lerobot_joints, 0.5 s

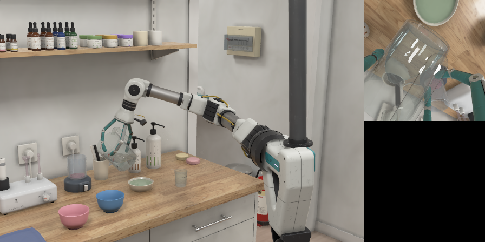R joints -45 97 65 75 -91 87 126, 550 -624 154, 34 -6 -94, 67 72 19, 88, tips 0 -95 198, 14 21 196, -22 21 197. Torso joints 312. Base. Camera 593 1285 730, -17 -96 -23, -98 17 1
{"j1.pos": -45.2, "j2.pos": 97.3, "j3.pos": 65.5, "j4.pos": 75.2, "j5.pos": -90.6, "j6.pos": 86.7, "j7.pos": 126.0, "grip.pos": 50, "thumb_x.pos": 0.0, "thumb_y.pos": -94.8, "thumb_z.pos": 197.6, "index_x.pos": 13.9, "index_y.pos": 21.0, "index_z.pos": 196.4, "middle_x.pos": -22.0, "middle_y.pos": 21.3, "middle_z.pos": 197.5, "t1.pos": 312.2, "forward.pos": 0.0, "left.pos": 0.0, "turn_left.pos": 0.0}

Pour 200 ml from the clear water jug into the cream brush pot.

{"j1.pos": -45.2, "j2.pos": 98.1, "j3.pos": 65.4, "j4.pos": 73.7, "j5.pos": -89.6, "j6.pos": 87.5, "j7.pos": 125.4, "grip.pos": 42, "thumb_x.pos": 2.0, "thumb_y.pos": -42.9, "thumb_z.pos": 204.0, "index_x.pos": 9.2, "index_y.pos": -19.6, "index_z.pos": 186.5, "middle_x.pos": -18.1, "middle_y.pos": -12.6, "middle_z.pos": 190.3, "t1.pos": 312.4, "forward.pos": -0.1, "left.pos": -0.2, "turn_left.pos": 0.0}
